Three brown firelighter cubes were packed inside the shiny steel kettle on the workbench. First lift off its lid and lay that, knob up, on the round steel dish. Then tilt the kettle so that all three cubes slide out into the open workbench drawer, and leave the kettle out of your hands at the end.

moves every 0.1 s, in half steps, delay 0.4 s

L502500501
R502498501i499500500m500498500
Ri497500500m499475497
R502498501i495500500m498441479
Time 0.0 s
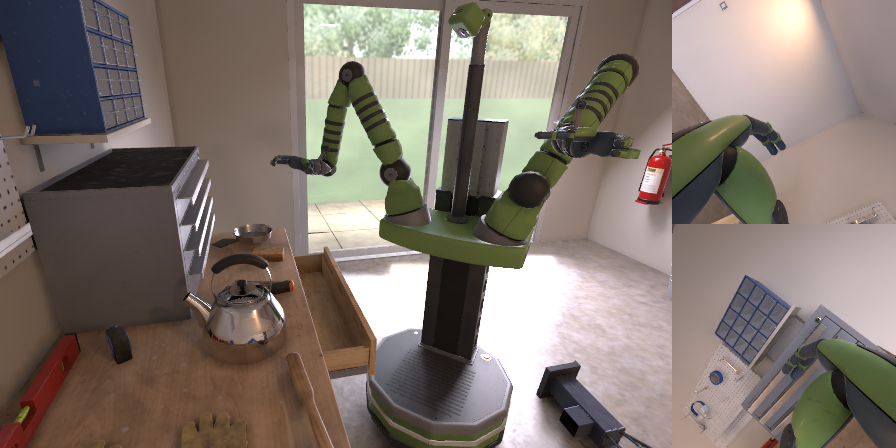C521 R461570591492497400403476509118t515472641i523610644m506610644e514492636 L613523433419493442442495581118t515527641i523390644m506390644e702490547

Ri493500500m500431451
Rm502453449
Rm502481461
hold
Rm500499492
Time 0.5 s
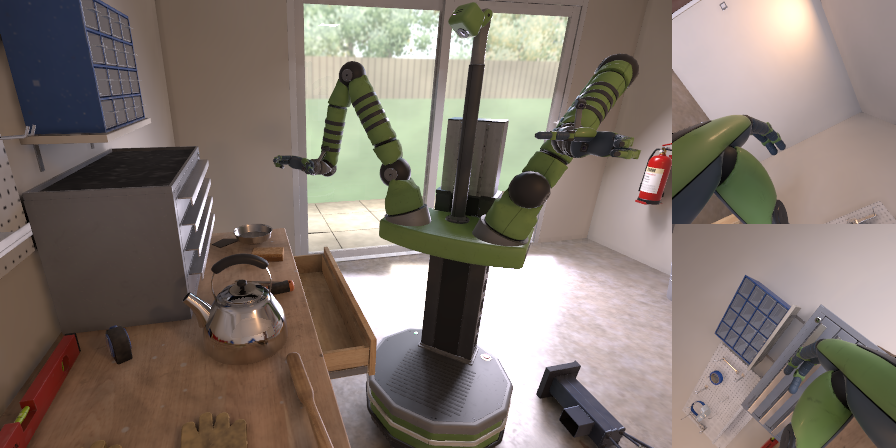C521 R461570591492497400403476509101t515472641i519610644m504566632e514492636 L613523433419493441442495581118t515527641i523390644m506390644e702490547

hold
R496500494
R492500484503500499500
R489500480
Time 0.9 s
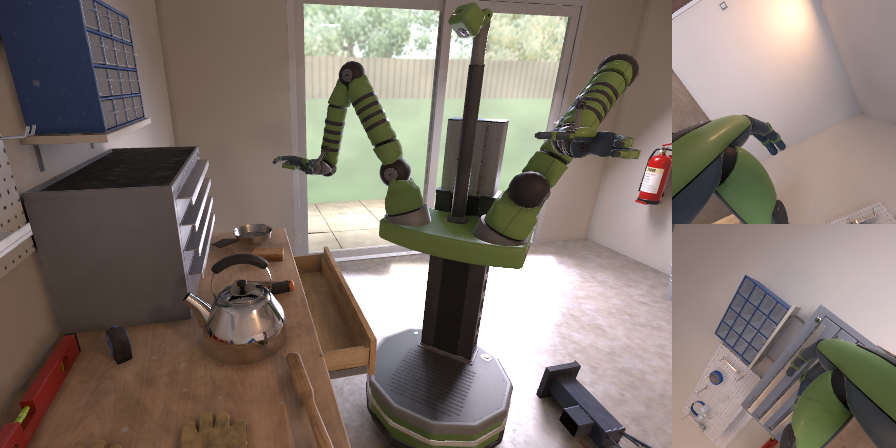C521 R461570591492497400403476509084t515472641i515610644m506533583e514492636 L613523433419493441442495581118t515527641i523390644m506390644e702490547

R493498486
hold
hold
Re498498490
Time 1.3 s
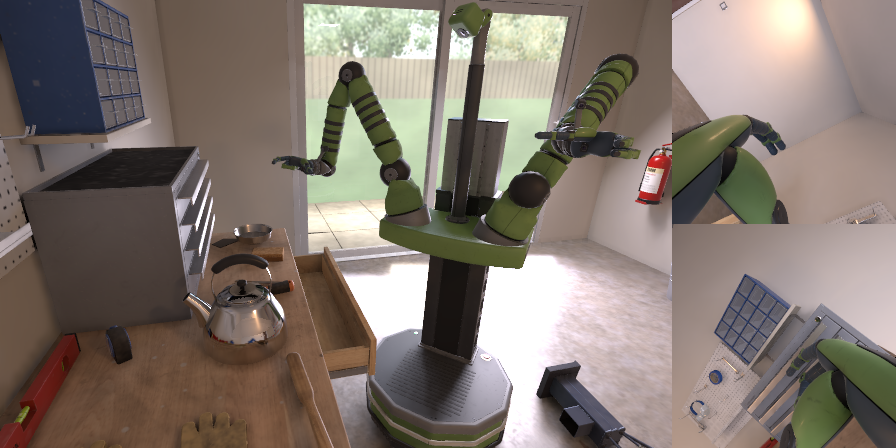C521 R460570590492497400403476508085t515472641i515610644m506534581e514492636 L613523433419493441442495581118t515527641i523390644m506390644e702490547

hold
hold
hold
R502500501500502500500e496500490
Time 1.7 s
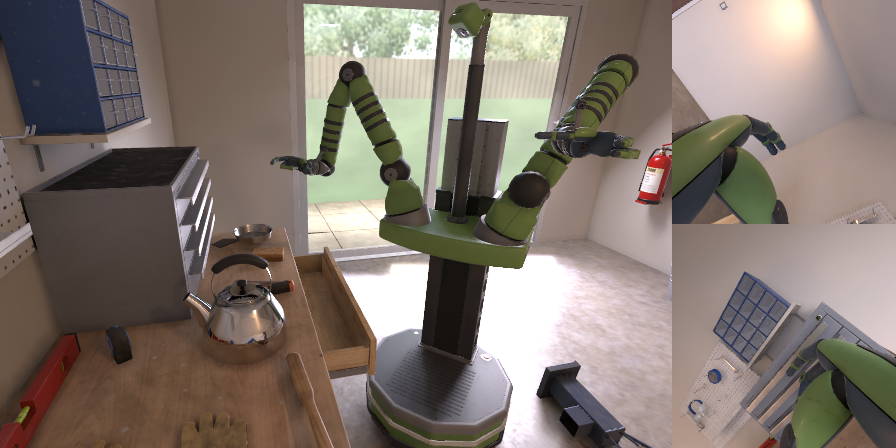C521 R459570589492498400403477508085t515472641i515610644m506534581e514491636 L613523433419493441442495581118t515527641i523390644m506390644e702490547

Re496500488
hold
R500498500
Re496500490
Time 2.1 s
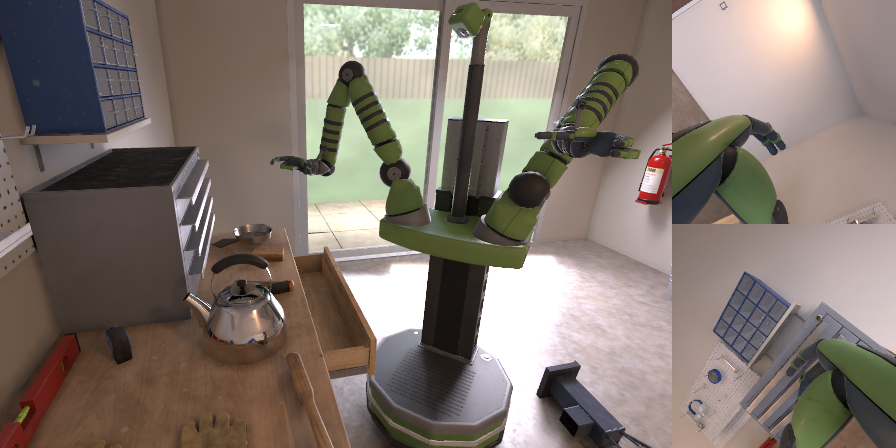C521 R459570589492498400403477508085t515472641i515610644m506534581e514491634 L613523433419493441442495581118t515527641i523390644m506390644e702490547

hold
hold
Re493500486
hold
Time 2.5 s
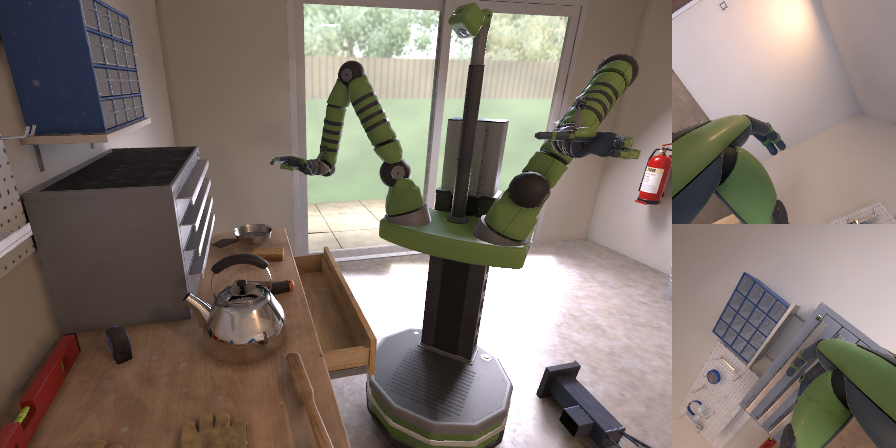C521 R459570589491498400403477509085t515472641i515610644m506534581e514491633 L613523433419493441442495581118t515527641i523390644m506390644e702490547

Re492500484
hold
Re491500481
hold
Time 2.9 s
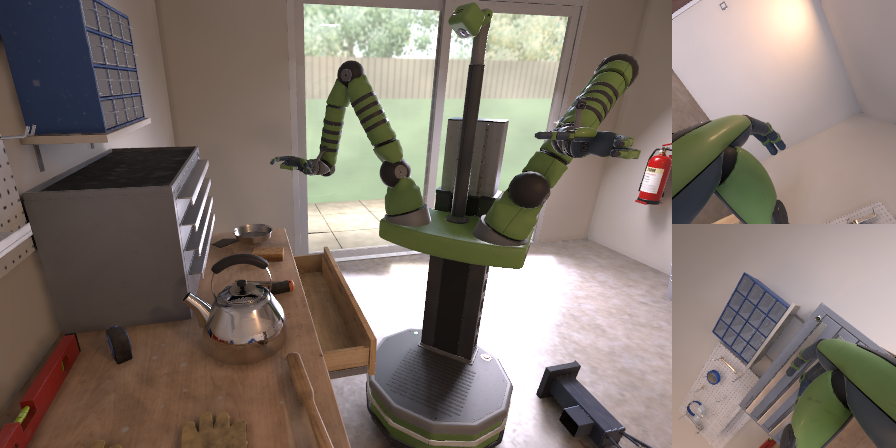C521 R459570589491498400403477509085t515472641i515610644m506534581e513491632 L613523433419493441442495581118t515527641i523390644m506390644e702490547

Re489502474
Re488502471
Re485504463
Re484504461
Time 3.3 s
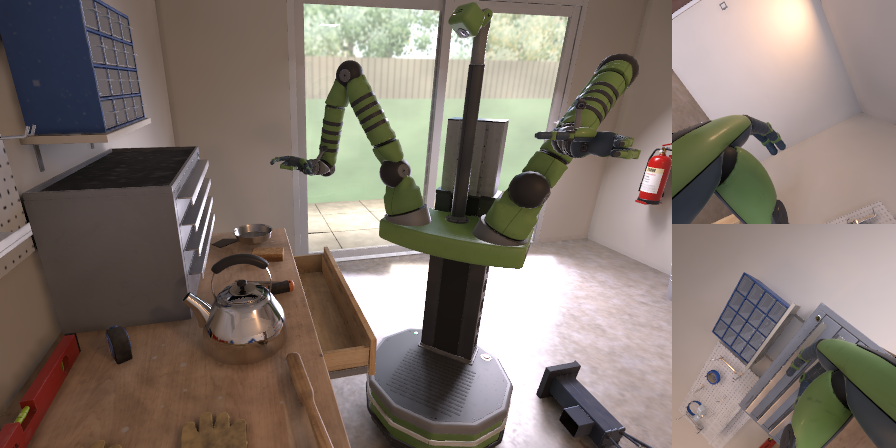C521 R459570589491498400403477509085t515472641i515610644m506534581e512491629 L613523433419493441442495581118t515527641i523390644m506390644e702490547

Re480506455
Re477510447
Re472514436
Re468518426
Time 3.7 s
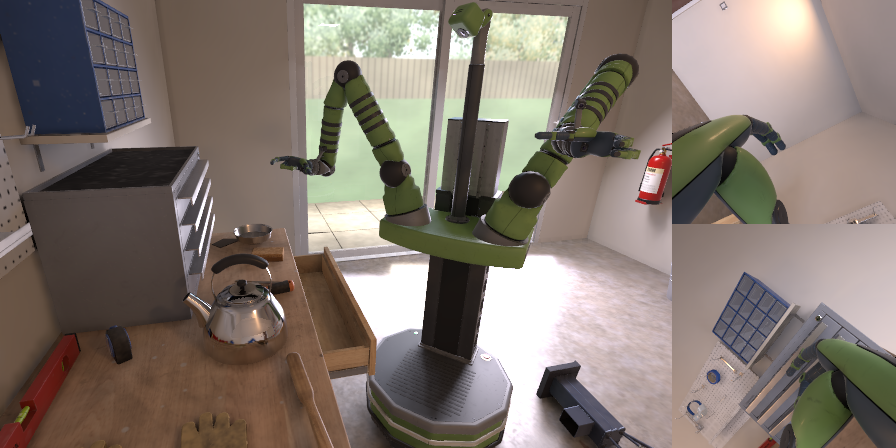C521 R459570589491498400403477509085t515472641i515610644m506534581e510491625 L613523433419493441442495581118t515527641i523390644m506390644e702490547

R497498492t500503501i500497500e475516431
R483500467503502497500t500508502i500491500e508496471
R465500438506502496500t500510502i500488500e538478512
R447500413511504494500t500510503i500488500e552468521 L502498501
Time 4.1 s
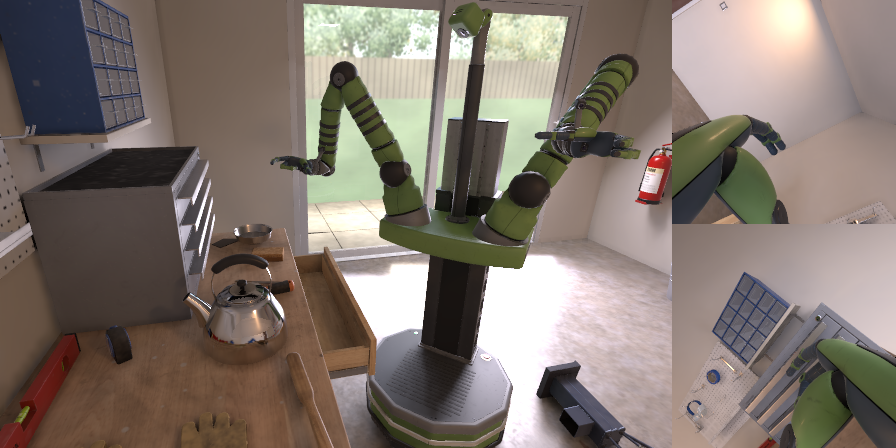C521 R459570589491498400403477509085t515472641i515610644m506534581e506493617 L613523433419493441442495581118t515527641i523390644m506390644e702490547

R437500396514506493500t500511501i500488500e547474502
R435502384516506492500t500510500i500488500e540480477
R441504380517508490500i500488500e536484461
R458504377517508490500t500505500i500488500e539484453
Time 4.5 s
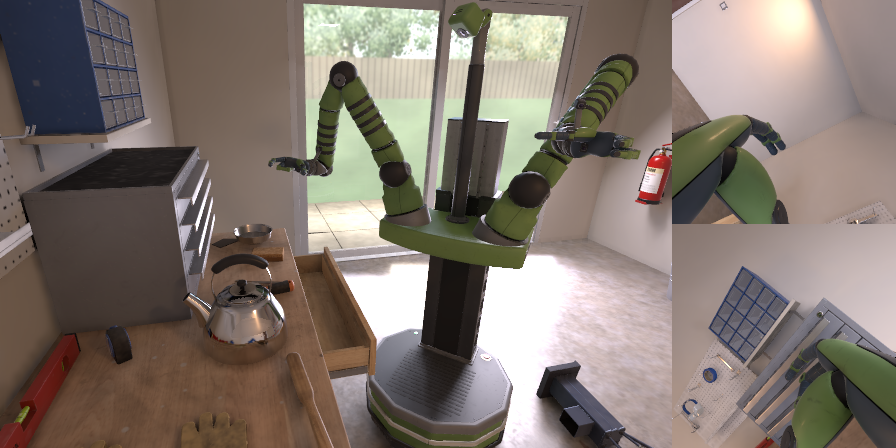C521 R455570582491501400403478509070t515481643i515600644m506534581e506493610 L613523433419493441442495581118t515527641i523390644m506390644e702490547

R477504373517508490500t500505501i500488500
R499504367516508492500i500488500
R513504365516508492500t500507499i500495500e565488417
R523504362516508492500t500506500i500495500e577492402
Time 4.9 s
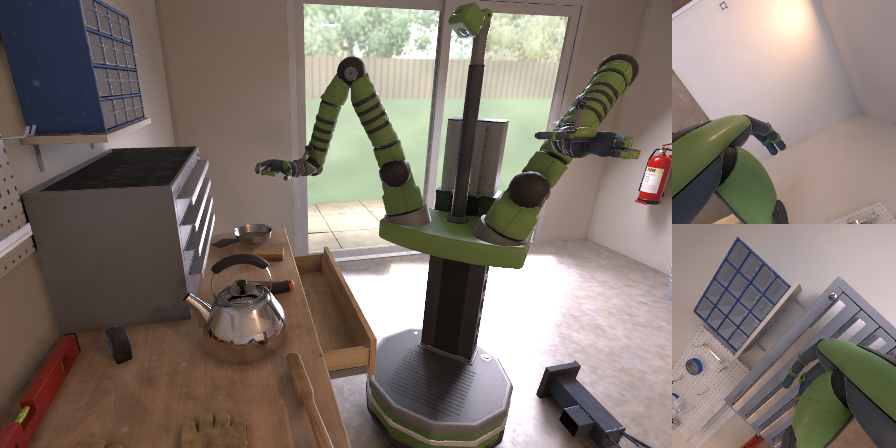C521 R444571564488510401402482510052t515492644i515585644m506534581e513489608 L613523432419493441442495581118t515527641i523390644m506390644e702490547

R528506364519508491500t500509501i500497500e585496399
R534508365519508491500t500511501e591498406
R540510373520508489500t499512501e605508392
R538512392517508490500t499502500i500496499m500499498e622526369
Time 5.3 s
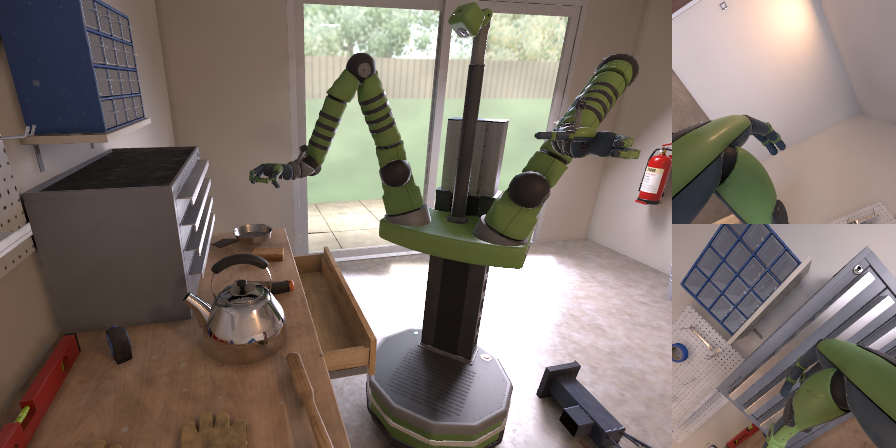C521 R442573541485520403402486512041t515497645i515573644m506534581e520487597 L613523433419493441442495581118t515527641i523390644m506390644e702490547

R534510412516508492500t499501500i500499500m500499500e630544359
R530508428513506495500t499502500i500499500e625554372
R528506427513506495500t499506501i500498500m501499498e618558393
R529510410516506492500t499503500i500501500m500499500e618566404
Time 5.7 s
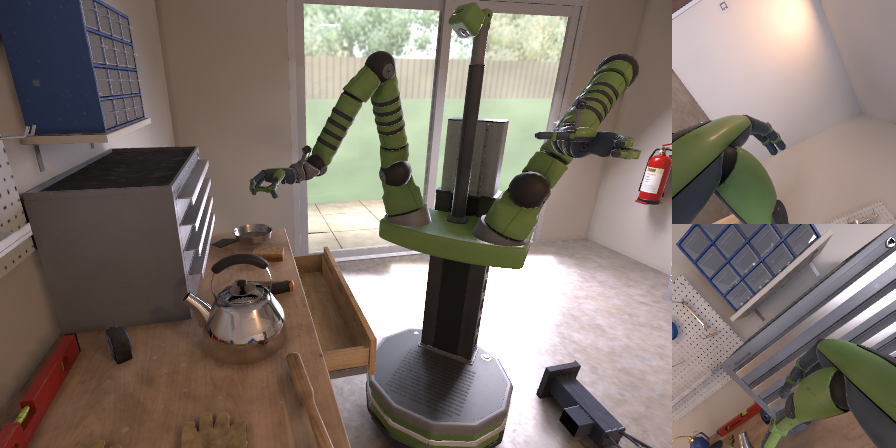C521 R447575519483531407402491515028t516509646i515570644m506535581e534487580 L613523432419493441442495581118t515527641i523390644m506390644e702490547

R528510390520508489500t499502500i500502500e615574411
R522510375520510489500t499502500e600576420
R515510370520510489500e573572433
R506516377519508491500t499502500e544566440
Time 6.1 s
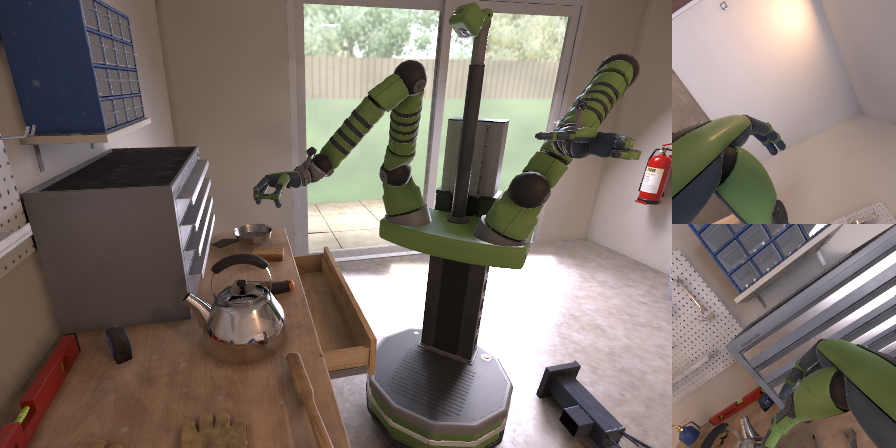C521 R452577506481540410402494518026t516510646i515567643m506535580e555494559 L613523432419493441442495581118t515527641i523390644m506390644e702490547

R499526387516506494500e521562444
R495536409510506496500e508564445
R492542430506504496500e499560450
R493538454e496548462
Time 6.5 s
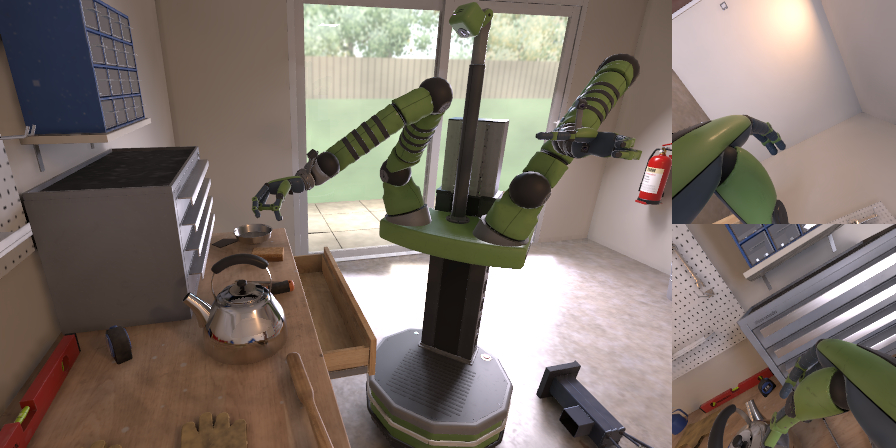C521 R455580485480551416402499522026t516511646i515570644m506535581e571506545 L613523432419493441442495581118t515527641i523390644m506390644e702490547

R494528474e496532474
R496514490e497518486
Re499508493
R499500502
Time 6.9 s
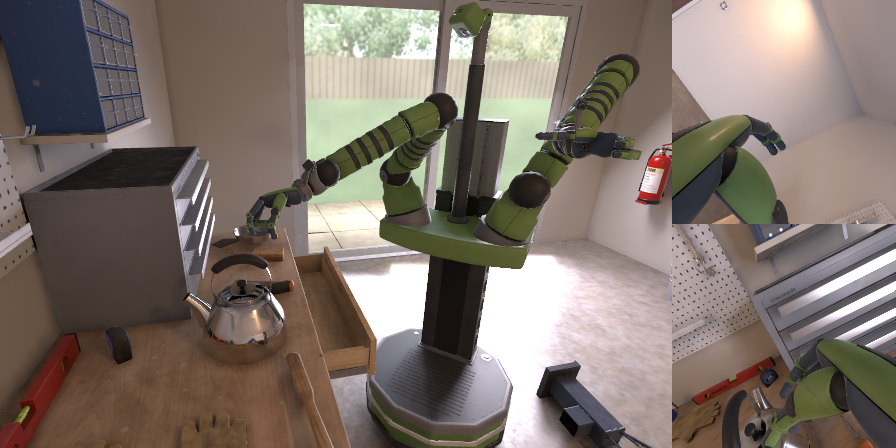C521 R454587469480557421403500525026t516511646i515570644m506535581e573517536 L613523432419493441442495581118t515527641i523390644m506390644e702490547

hold
hold
hold
hold
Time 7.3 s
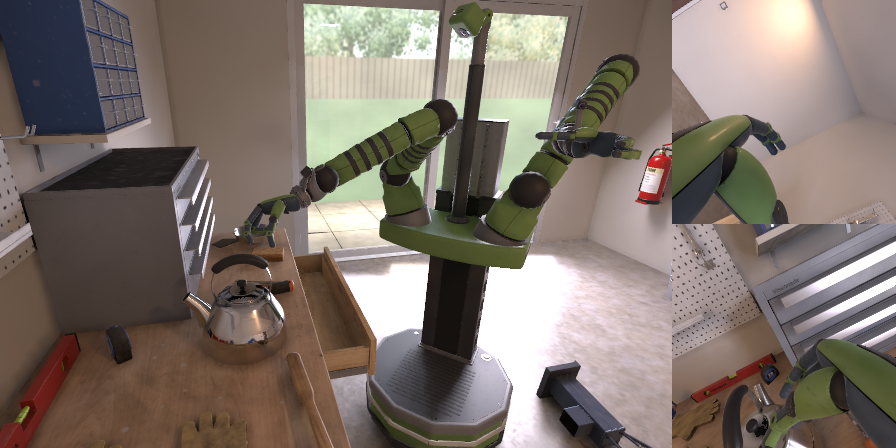C521 R454589467480557421403500525026t516511646i515570644m506535581e573521532 L613523432419493441442495581118t515527641i523390644m506390644e702490547

R500496504
R500496506
hold
R498498504
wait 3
R497506492t499504500i500498500
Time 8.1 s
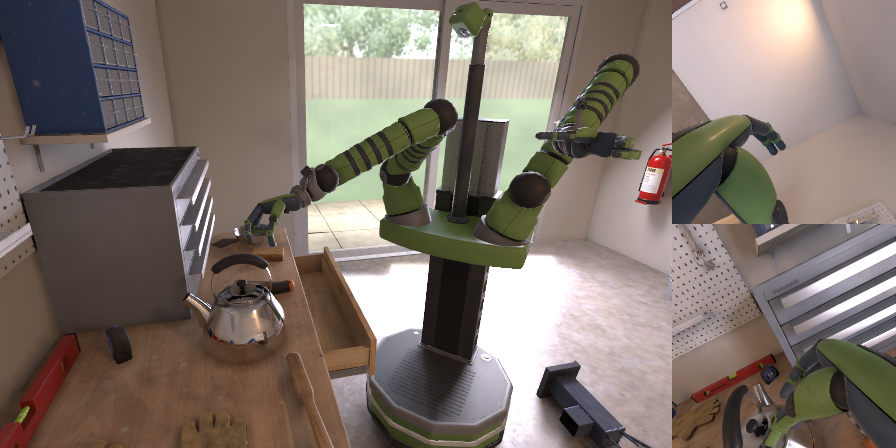C521 R454589467480557421403500525026t516511646i515570644m506535581e573521532 L613523432419493441442495581118t515527641i523390644m506390644e702490547

R493516480i500497500m501499499
R485532457t499502500i500499500m501499500
R480544440t499503501i500498500e478560458
R477550430t499501500i500500501
R478552428i500500501
R481546436i500501500
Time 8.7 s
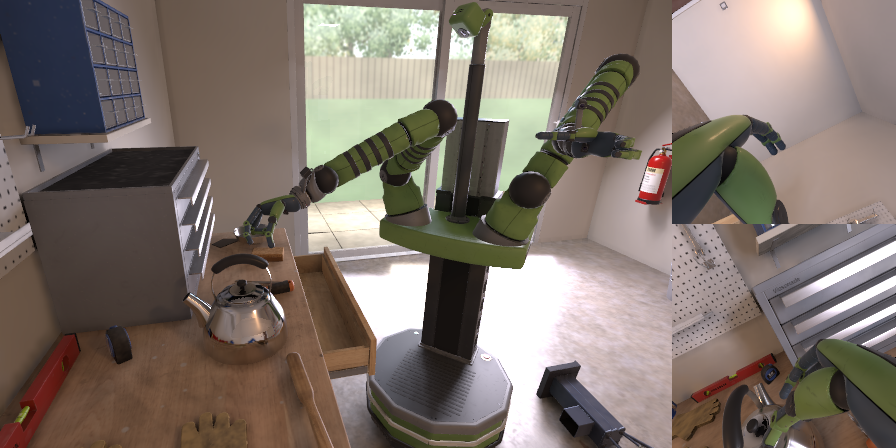C521 R453590466480557421403500525024t516513646i515568644m506535581e572522531 L613523432419493441442495581118t515527641i523390644m506390644e702490547

R484540446
R488532456499498502500
R491526464
R495518476
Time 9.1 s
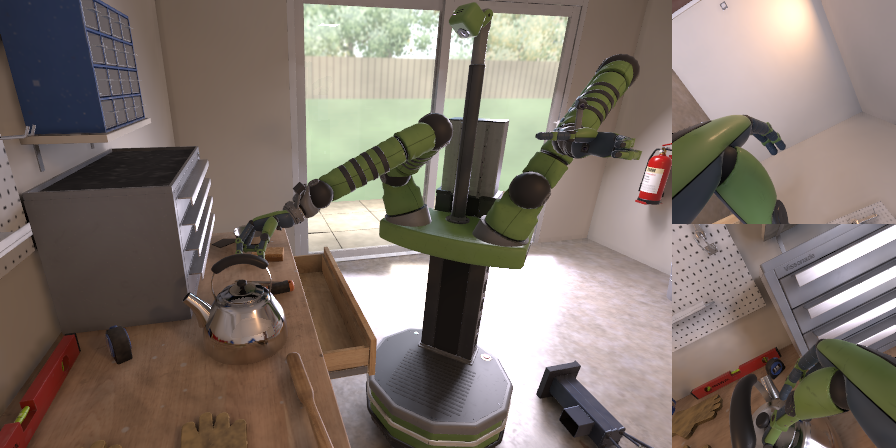C521 R450598454480558421403500525023t516513647i515567644m507535581e568531525 L613523432419493441442495581118t515527641i523390644m506390644e702490547

R495512485500500500500
R498504495
hold
hold
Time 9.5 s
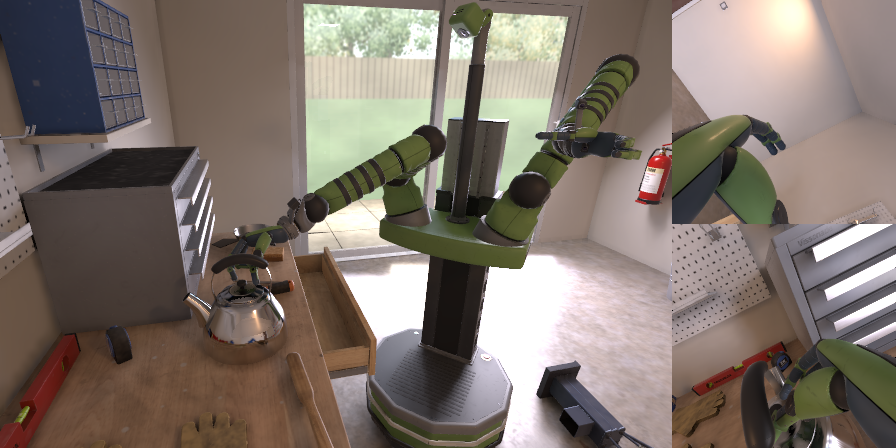C521 R447605446480557421403500524024t516513646i515568644m507535581e563538521 L613523432419493441442495581118t515527641i523390644m506390644e702490547

R499498502t499503500i500497500
Rt499505500i500495500
Ri500495500
Rt498505500i500495500
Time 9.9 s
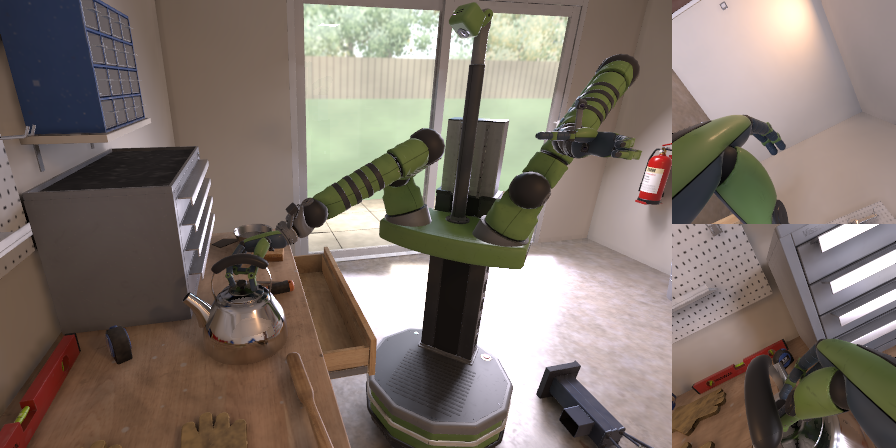C521 R447606443480558421403500524024t516513646i515568644m507535581e562540520 L613523432419493441442495581118t515527641i523390644m506390644e702490547

Rt498505500i500495500
Rt498505500i500495500
Rt498505500i500500499
Rt498505500
Rt498505500i500502500
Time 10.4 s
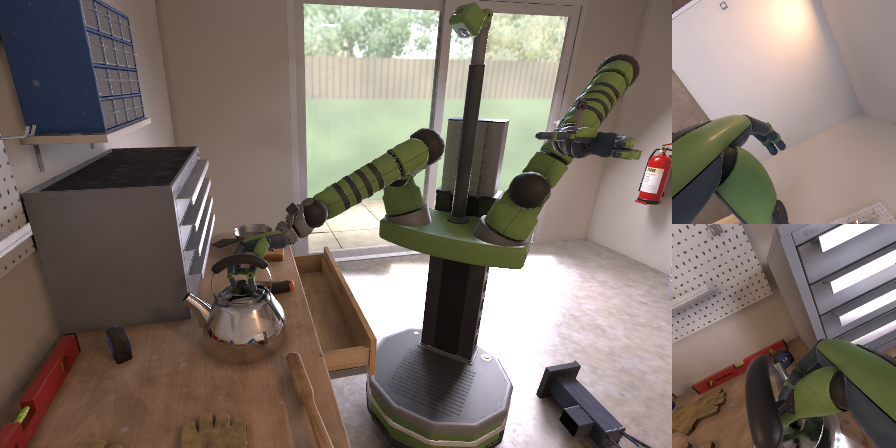C521 R447606443480558421403500524018t517516647i515563644m507535580e562540520 L613523432419493441442495581118t515527641i523390644m506390644e702490547

Rt498505500
hold
Rt498505500
Rt499504499m500498501
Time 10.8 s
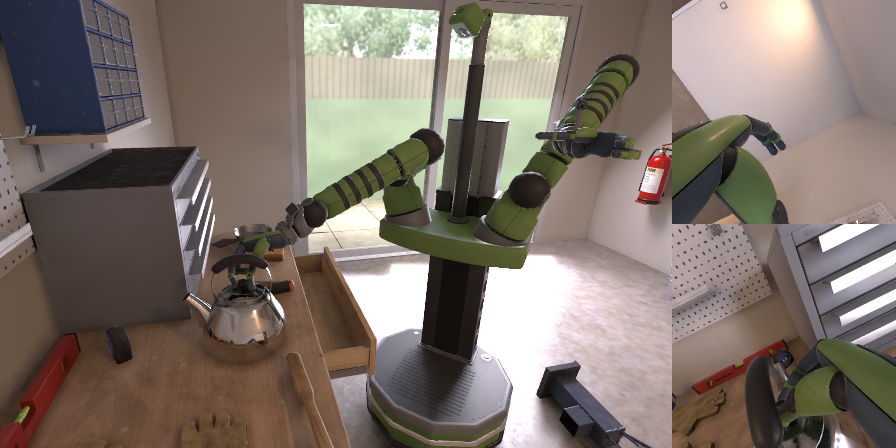C521 R447606443480558421403500524015t516518647i515561643m507535580e562540520 L613523432419493441442495581118t515527641i523390644m506390644e702490547

Rt499504499
Rt499504499
Ri500495499
Rt499508500i501489497m500499497
Rt499514500i502484494m500500496
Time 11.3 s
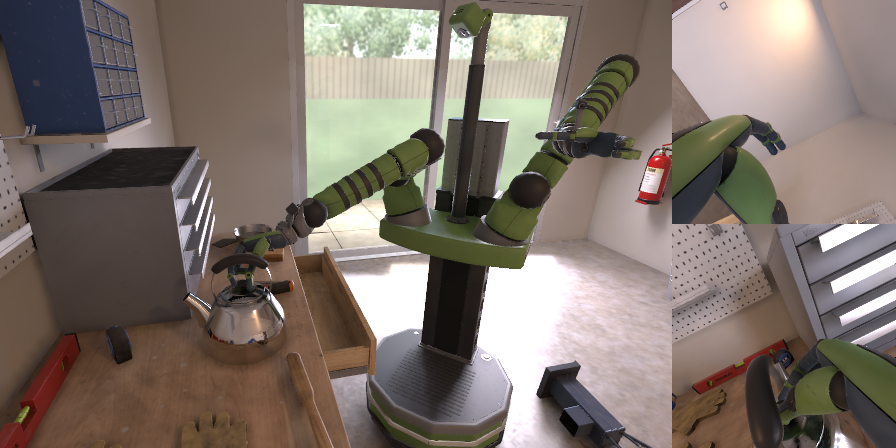C521 R447606443480558421403500524012t516522647i515562644m507535580e562540520 L613523432419493441442495581118t515527641i523390644m506390644e702490547

Rm500500496
Rt499516499i501484494m500500496
Rt499515499i501483494m500500496
hold
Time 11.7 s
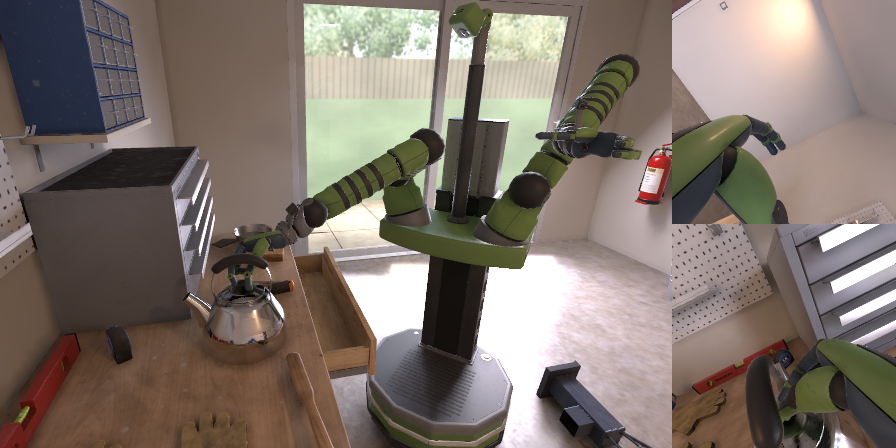C521 R447606443480558421403500524007t517526647i515561644m506534581e562540520 L613523432419493441442495581118t515527641i523390644m506390644e702490547

Rm501500496
Rt499516499i502481493
Rm500500496
R498496504m500500496
R498492504
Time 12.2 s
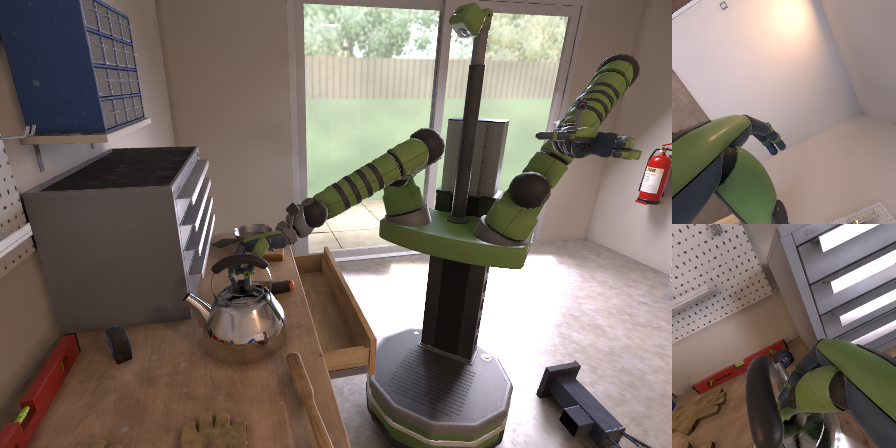C521 R447606443480558421403500524006t517527647i515561644m506535576e562540520 L613523432419493441442495581118t515527641i523390644m506390644e702490547

R498484504m501500496
R500478506
R496474514
R494478526
R489484541
R485490561
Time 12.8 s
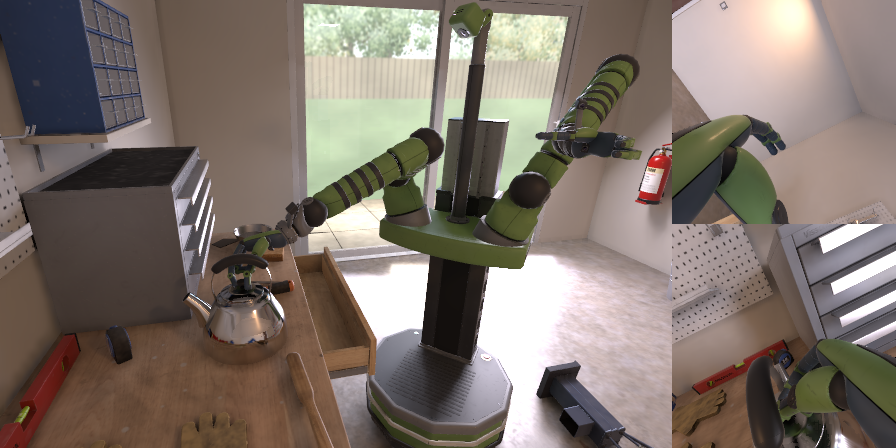C521 R447606443480558421403500524006t516528647i514561644m506535574e562539521 L613523432419493441442495581118t515527641i523390644m506390644e702490547

R480494578
R477496592e506496502
R476500605e502496501
R476502616
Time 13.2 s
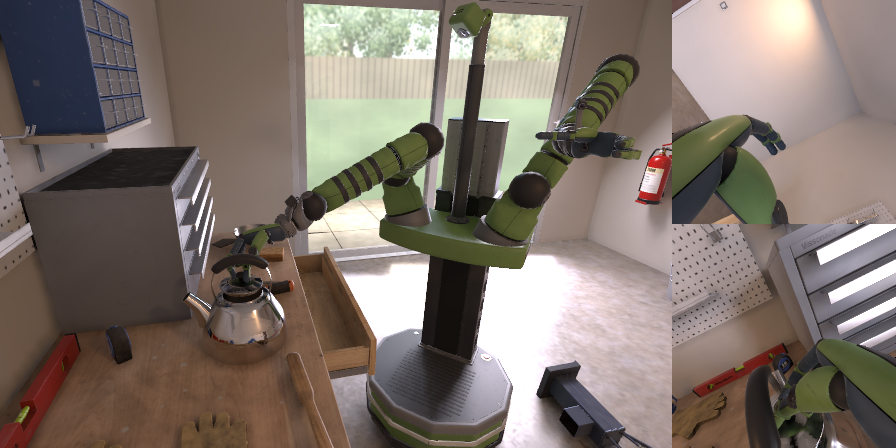C521 R446602447480558421403500524005t516528647i514561644m507535574e562536522 L613523432419493442442495581118t515527641i523390644m506390644e702490547

R476506624
R476510631
R476512635
R476512637
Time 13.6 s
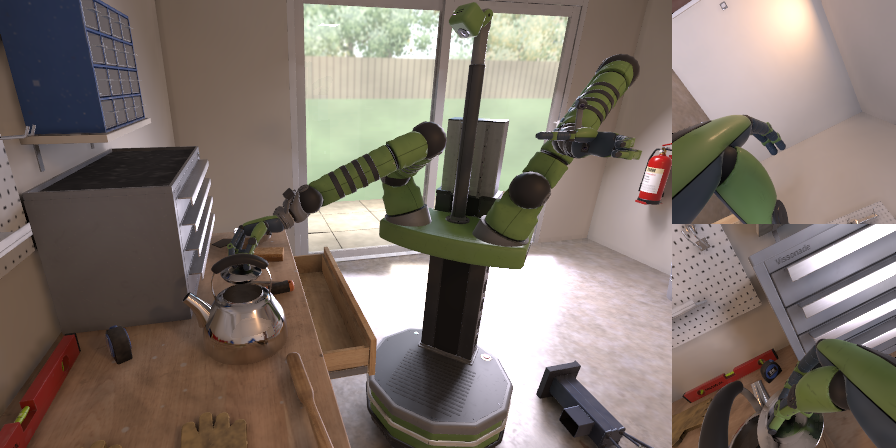C521 R443602461480558421403500524005t516528647i514561644m507535574e564535522 L613523432419493442442495581118t515527641i523390644m506390644e702490547

R478512636
R477510638
R477512638
R477512638
